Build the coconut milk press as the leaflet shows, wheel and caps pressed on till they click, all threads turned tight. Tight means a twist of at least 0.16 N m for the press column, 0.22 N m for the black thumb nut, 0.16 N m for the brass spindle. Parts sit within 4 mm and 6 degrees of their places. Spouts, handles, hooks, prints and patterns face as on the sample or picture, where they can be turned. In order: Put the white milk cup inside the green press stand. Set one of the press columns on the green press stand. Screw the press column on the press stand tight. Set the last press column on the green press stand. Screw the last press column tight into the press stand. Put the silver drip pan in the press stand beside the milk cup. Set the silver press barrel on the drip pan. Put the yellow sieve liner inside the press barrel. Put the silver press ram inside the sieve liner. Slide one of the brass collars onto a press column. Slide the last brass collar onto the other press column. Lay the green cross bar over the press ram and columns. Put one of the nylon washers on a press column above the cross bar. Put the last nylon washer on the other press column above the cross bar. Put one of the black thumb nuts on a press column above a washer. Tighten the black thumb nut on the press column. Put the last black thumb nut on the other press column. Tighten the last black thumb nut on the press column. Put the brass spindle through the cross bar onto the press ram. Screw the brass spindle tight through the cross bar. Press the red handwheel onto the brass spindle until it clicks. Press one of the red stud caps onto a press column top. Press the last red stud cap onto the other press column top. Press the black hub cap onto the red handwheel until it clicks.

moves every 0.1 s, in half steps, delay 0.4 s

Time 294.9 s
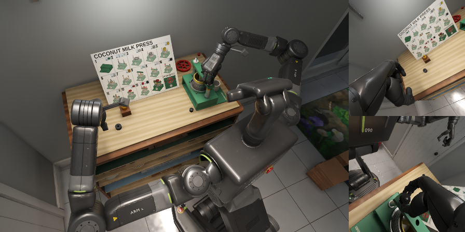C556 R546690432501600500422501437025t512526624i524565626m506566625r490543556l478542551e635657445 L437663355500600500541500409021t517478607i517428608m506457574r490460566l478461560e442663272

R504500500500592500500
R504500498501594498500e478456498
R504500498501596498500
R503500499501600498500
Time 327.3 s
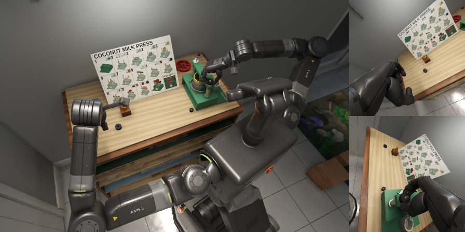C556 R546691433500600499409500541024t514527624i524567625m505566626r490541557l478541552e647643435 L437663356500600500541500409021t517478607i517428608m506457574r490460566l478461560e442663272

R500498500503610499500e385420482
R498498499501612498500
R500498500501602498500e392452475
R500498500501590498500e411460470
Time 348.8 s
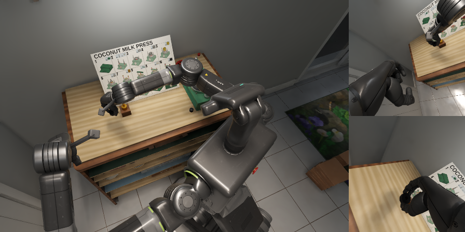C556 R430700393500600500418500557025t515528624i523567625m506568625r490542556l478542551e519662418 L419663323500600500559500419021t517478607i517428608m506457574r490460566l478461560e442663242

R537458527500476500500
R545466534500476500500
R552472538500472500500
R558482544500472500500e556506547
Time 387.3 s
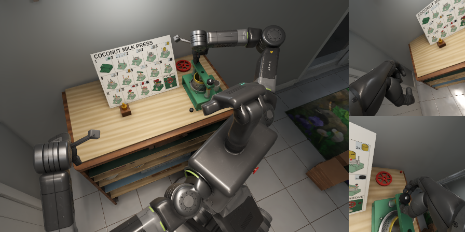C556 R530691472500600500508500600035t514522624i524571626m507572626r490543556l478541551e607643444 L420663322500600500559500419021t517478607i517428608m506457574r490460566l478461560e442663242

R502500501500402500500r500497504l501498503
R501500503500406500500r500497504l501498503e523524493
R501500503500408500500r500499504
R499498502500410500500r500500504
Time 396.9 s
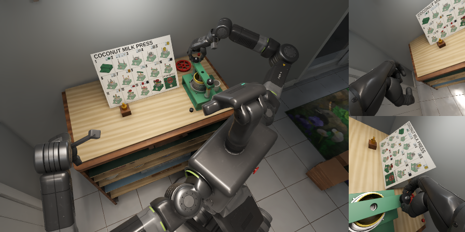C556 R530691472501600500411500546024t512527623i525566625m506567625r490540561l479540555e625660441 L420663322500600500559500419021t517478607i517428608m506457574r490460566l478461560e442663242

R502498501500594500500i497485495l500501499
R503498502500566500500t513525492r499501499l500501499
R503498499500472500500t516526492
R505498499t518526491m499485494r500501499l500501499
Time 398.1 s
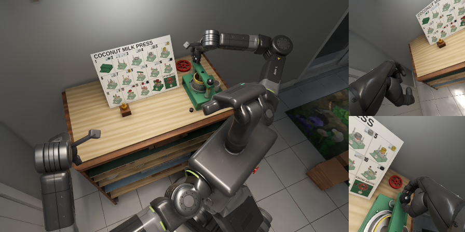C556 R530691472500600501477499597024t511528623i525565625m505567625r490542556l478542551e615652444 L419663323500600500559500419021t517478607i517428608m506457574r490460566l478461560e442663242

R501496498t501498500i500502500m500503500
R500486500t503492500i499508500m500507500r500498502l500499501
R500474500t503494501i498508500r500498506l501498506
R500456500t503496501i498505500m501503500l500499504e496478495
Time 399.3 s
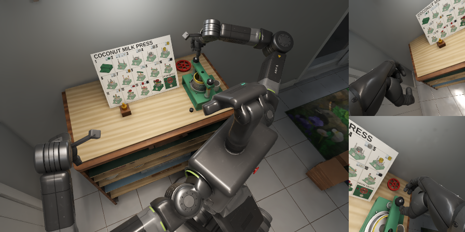C556 R528678470500600501478499598041t515519624i524575626m507575625r490540563l479538557e611645443 L420663322500600500559500419021t517478607i517428608m506457574r490460566l478461560e442663242

R412532449r500500501e408480498
R413534447l500500501e404486493
R413532450499502502500e402490488
R413532450
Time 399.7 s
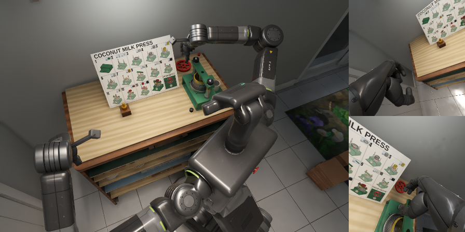C556 R510681461500600501478499598041t515519624i524575626m507575625r490540565l479539559e592637444 L419663322500600500559500419021t517478607i517428608m506457574r490460566l478461560e442663242

R413532450
R414532449
R414532449500500500500e403508467
R415532451e404512461
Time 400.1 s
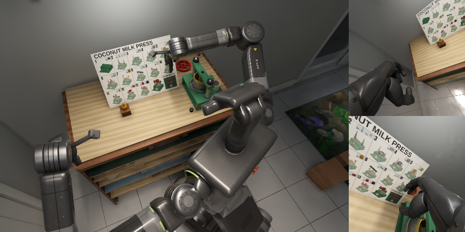C556 R490688450500600500479500598041t515519624i524575626m507575625r490540566l479539560e571635442 L419663322500600500559500419021t517478607i517428608m506457574r490460566l478461560e442663242

R413532450e407518456
R413532450e412524452
R413532450499500502500e414532449
R416532450e414536441
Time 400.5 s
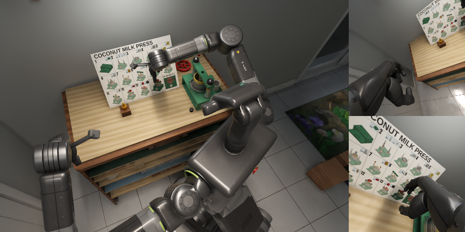C556 R471696439501600500479500598041t515519624i524575626m507575625r490540566l479539560e549637436 L419663322500600500559500419021t517478607i517428608m506457574r490460566l478461560e442663242

R418534451
R426532456e430550442
R440528464e444558453
R462524477e461548467
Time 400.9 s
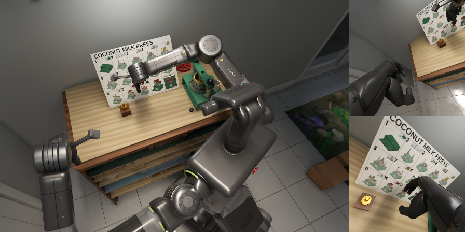C556 R453702429501600500479501598041t515519624i524575626m507575625r490540566l479539560e534642428 L419663322500600500559500419021t517478607i517428608m506457574r490460566l478461560e442663242

R483520490e480532483
R497508498e492514493
Re497508498
hold
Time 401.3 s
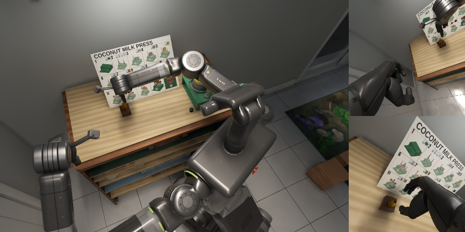C556 R436711419501600499479501598041t515519624i524575626m507575625r490540566l479539560e517655414 L419664322500600500559500419021t517478607i517428608m506457574r490460566l478461560e442663242

hold
hold
hold
hold
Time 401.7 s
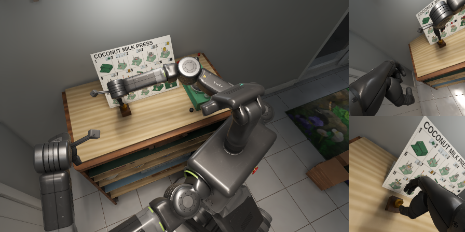C556 R434713418500600500479500598041t515519624i524575626m507575625r490540566l479539560e517657414 L419663323500600500559500419021t517478607i517428608m506457574r490460566l478461560e442663242

R504496500
hold
hold
R504498500
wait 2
R507504497500498500500
R509512493e503514507
R509522493500498500500e501532510
R507530497e496540507
R505540499e497544505
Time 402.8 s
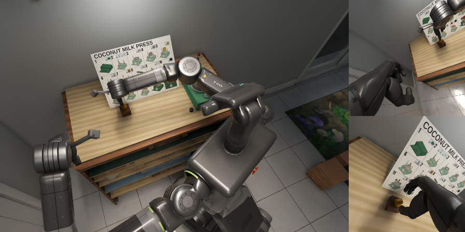C556 R434712418500600500479500598041t515519624i524575626m507575625r490540566l479539560e517657414 L419663323500600500559500419021t517478607i517428608m506457574r490460566l478461560e442663242

R504546500e498544503
R504536500502500501500e499536502
R503524499e497528498
R503510499e497518498
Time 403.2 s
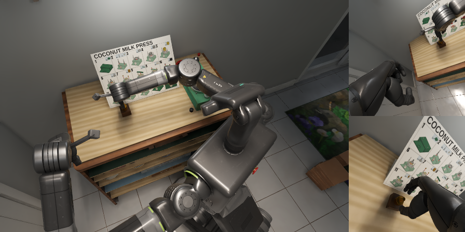C556 R435719417500600500477501597041t515519624i524575626m507575625r490540566l479539560e517665417 L419663323500600500559500419021t517478607i517428608m506457574r490460566l478461560e442663242

Re498504496
hold
hold
hold
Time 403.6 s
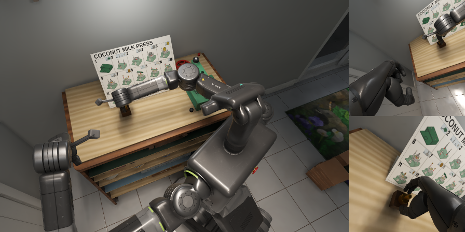C556 R436726417500600500478500597041t515519624i524575626m507575625r490540566l479539560e517670417 L419663323500600500559500419021t517478607i517428608m506457574r490460566l478461560e442663242

hold
R502498501t500503500i500497500m500497500
R500498500t500505500i500494500m500495500e496512495
Rm500495500
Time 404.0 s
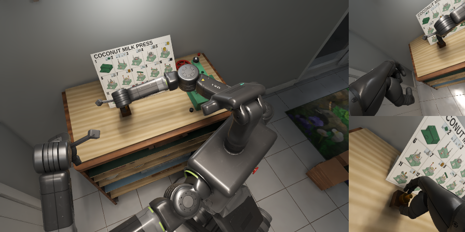C556 R436726417500600500477500597041t515519624i524575626m507575625r490540566l479539560e517670417 L419663323500600500559500419021t517478607i517428608m506457574r490460566l478461560e442662242

Rt500504500i500494500m500495500
Rt500504500i500494500m500495500
Rt500504500i500494500m500495500
Rt500504500i500494500m500494500
Rt500501500i500498500m500499500
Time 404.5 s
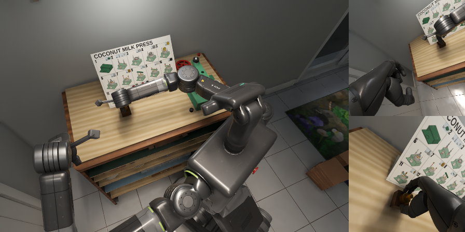C556 R435726417500600500477500597033t515523624i524570626m507571625r490540566l479539560e517672417 L419663323500600500559500419021t517478607i517428608m506457574r490460566l478461560e442663242

Rt501508498i499496498m500496498r500500499l500500499
Rt501516495i499493497m499494496r500500497l501500497
Rt502521494i498490497m499491496
Rr500500497
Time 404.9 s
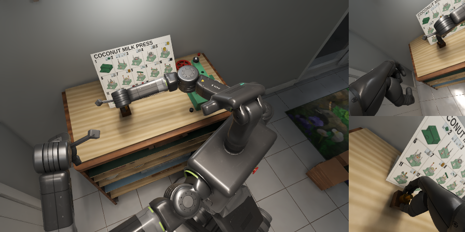C556 R435726417500600500478500597025t515525625i524565626m507566626r490540566l479539560e517672417 L419663323500600500559500419021t517478607i517428608m506457574r490460566l478461560e442662242

Ri498489497m500491497r500500497l501500497
R504492500e498506499
R504480500r500500497
R504466500r499500497l500500498
R502440501
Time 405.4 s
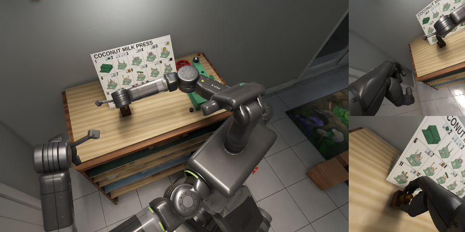C556 R435726417500600500477500597022t515527624i524564626m506565625r491540563l479539557e517672417 L419663322500600500559500419021t517478607i517428608m506457574r490460566l478461560e442663242

R502416501500498500500e499450495
R503398499500490500500r500501498l500501498e505436499
R504390500500480500500e513438505
R508398502500470500500e520448517
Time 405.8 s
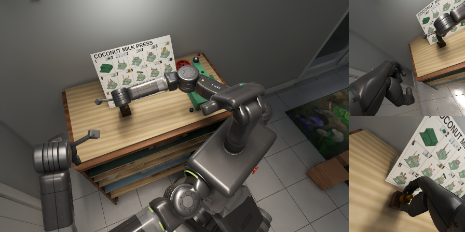C556 R435721417500600500477500597022t515527624i523564626m506565625r490540559l479539554e517670417 L419663323500600500559500419021t517478607i517428608m506457574r490460566l478461560e442663242

R511410504500462500500e526458523
R517426506500458500500t501519494r500502499l500501499e533470531
R524434507500456500500e538476537
R530444509500458500500e545478538
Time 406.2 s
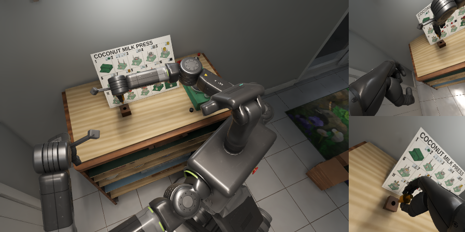C556 R435700417500600500467500595022t515527624i523564626m506565625r490540557l479540552e520657419 L419663322500600500559500419021t517478607i517428608m506457574r490460566l478461560e442663242

R537452513499458502500e545484541
R545462515498458499500e554498546
R551462519500456500500e560498548
R559478519500452500500e563512550
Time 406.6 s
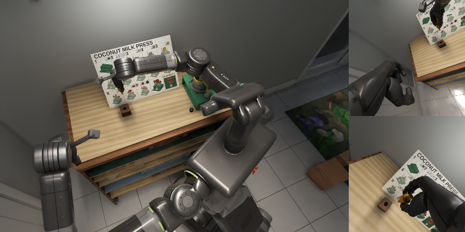C556 R439685418500600501440500580022t515527624i523564626m506565625r490542556l478541551e529651427 L419663323500600500559500419021t517478607i517428608m506457574r490460566l478461560e442663242

R567482521497448501500e574516551
R577488527498442499500
R586494531500436500500
R594498533500430500500
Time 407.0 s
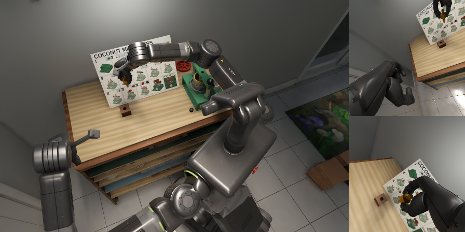C556 R447678421500600501420500560022t515527624i523564626m506565625r490542556l478541551e539650435 L419663323500600500559500419021t517478607i517428608m506457574r490460566l478461560e442663242

R596500534498428499500
R596500534498426499500
R597500533498426499500
R597500533499426497500
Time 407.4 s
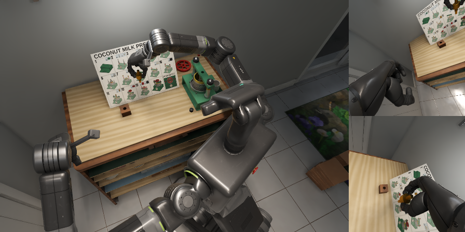C556 R463676427500600500402500520022t515527624i523564626m506565625r490542556l478541551e557656446 L419663323500600500559500419021t517478607i517428608m506457574r490460566l478461560e442663242

R598500535499426497500e545518506
R596500534498426499500
R596500534498426499500
R599500534499426497500
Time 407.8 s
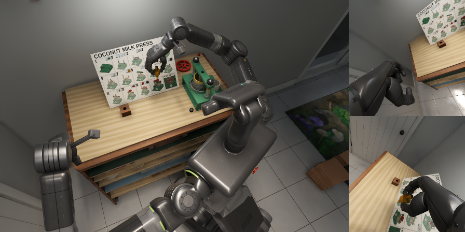C556 R483676434500600500406500466022t515527624i523564626m506565625r490542556l478541551e573665451 L419663323500600500559500419021t517478607i517428608m506457574r490460566l478461560e442663242

R600500535499428497500e521496501
R594500533499440497500e533486499
R589500530501454498500e550464498
R586504528499466497500e565452492 Le498504503
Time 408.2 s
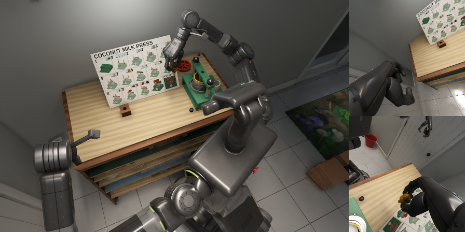C556 R504676441499600500437499422022t514527624i523564626m506565625r490542556l478541551e581668452 L419663323500600500559500419021t517478607i517428608m506457574r490460566l478461560e442663242

R581506528499480497500e568454487
R564508522501490498500e557472487
R538512514e532492493
R516510508e516502496
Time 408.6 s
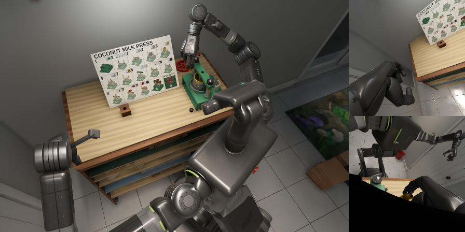C556 R527677449499600500481500402022t514527624i523564626m506565625r490542556l478541551e593663452 L419663323500600500559499419021t517478607i517428608m506457574r490460566l478461560e442663242

R503502502
hold
Rt503519495r499501499l500501500
hold
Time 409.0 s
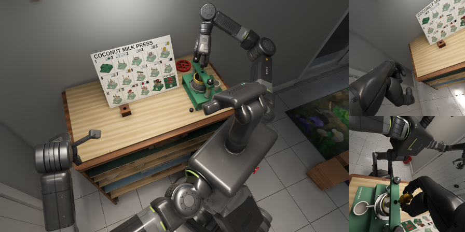C556 R538680453500600500487500401022t514527624i523564626m506565625r490542556l478541551e602659450 L420663323500600500559500419021t517478607i517428608m506457574r490460566l478461560e442663242

hold
hold
R498498499
hold
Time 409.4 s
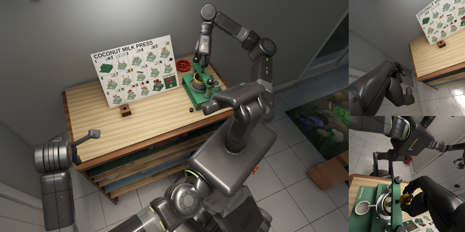C556 R538680453500600500487500401022t515527624i523564626m506565625r490543556l478542551e602659450 L419663323500600500559500419021t517478607i517428608m506457574r490460566l478461560e442663242

R498498499
hold
hold
hold
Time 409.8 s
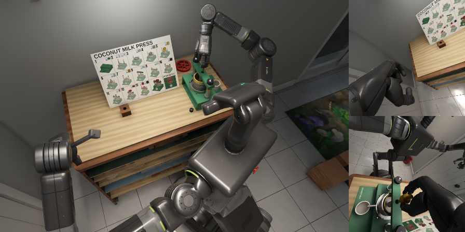C556 R538680453500600500487500401022t515527624i523564626m506565625r490543556l478542551e602659450 L419663323500600500559500419021t517478607i517428608m506457574r490460566l478461560e442663242

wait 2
R504502498
R506508494
R506510494
R506510494499500502500
R504508498
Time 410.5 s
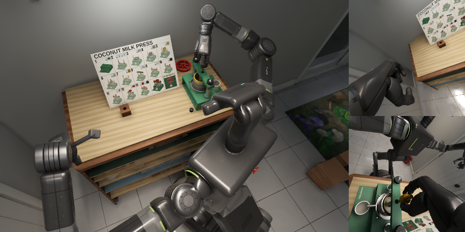C556 R538681452500600500487500401022t515527624i523564626m506565625r490543556l478542551e602659450 L419663323500600500559500419021t517478607i517428608m506457574r490460566l478461560e442663242

R503506499
R500504500
R500502500
R501500498
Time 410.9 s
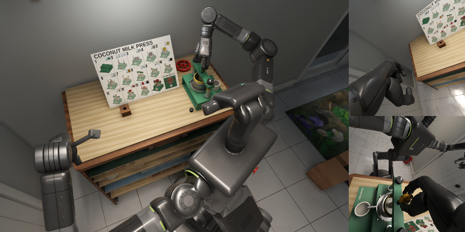C556 R539683452500600500487500401022t515527624i523564626m506565625r490543556l478542551e604661450 L419663323500600500559500419021t517478607i517428608m506457574r490460566l478461560e442663242

hold
hold
hold
hold
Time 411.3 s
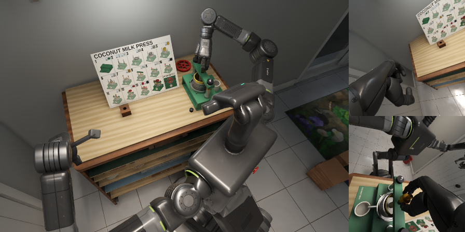C556 R539684452500600500487500401022t515527624i523564626m506565625r490543556l478542551e604661449 L419663323500600500559500419021t517478607i517428608m506457574r490460566l478461560e442663242

R501506498
R501514498
R500516500t501519494
R500514500
R501510498
